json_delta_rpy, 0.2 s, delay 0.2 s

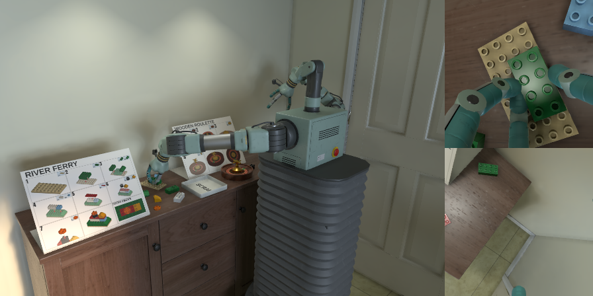R 528 -376 344, 57 10 -82, 18 -98 0, 142, tips 0 -82 147, 71 41 147, -71 41 147. L 641 420 34, 45 16 -88, 34 -94 1, 17, tips 0 39 146, 6 -2 147, -4 -2 147. Base. Camera -763 1183 728, 71 -63 -32, -66 -75 1

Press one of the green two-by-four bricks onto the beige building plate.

{"right": {"position": {"x": -0.1, "y": -0.4, "z": -0.1}}, "left": {"position": {"x": -0.2, "y": -0.2, "z": -0.9}, "rotation": {"roll": -0.2, "pitch": -0.3, "yaw": -0.5}, "grip": 0.27}}
